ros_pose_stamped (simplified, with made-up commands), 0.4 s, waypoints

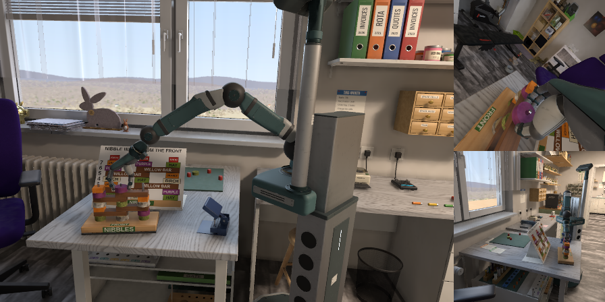R 506 547 924, -1 1 -100, 66 75 0, 39, tips 15 19 124, 24 73 125, 6 73 125. Base. Camera -547 1021 1341, 69 -69 -23, -70 -71 4
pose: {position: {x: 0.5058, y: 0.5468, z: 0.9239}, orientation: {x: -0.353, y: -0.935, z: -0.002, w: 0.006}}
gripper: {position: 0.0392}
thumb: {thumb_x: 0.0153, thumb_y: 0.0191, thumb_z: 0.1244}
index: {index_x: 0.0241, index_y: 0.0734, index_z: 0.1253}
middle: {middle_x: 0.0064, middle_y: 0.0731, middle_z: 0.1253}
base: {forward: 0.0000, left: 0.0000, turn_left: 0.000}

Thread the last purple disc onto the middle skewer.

pose: {position: {x: 0.5045, y: 0.5468, z: 0.9271}, orientation: {x: -0.353, y: -0.936, z: -0.001, w: 0.006}}
gripper: {position: 0.0538}
thumb: {thumb_x: 0.0147, thumb_y: 0.0098, thumb_z: 0.1245}
index: {index_x: 0.0242, index_y: 0.0815, index_z: 0.1254}
middle: {middle_x: 0.0063, middle_y: 0.0824, middle_z: 0.1255}
base: {forward: 0.0003, left: 0.0000, turn_left: 0.000}
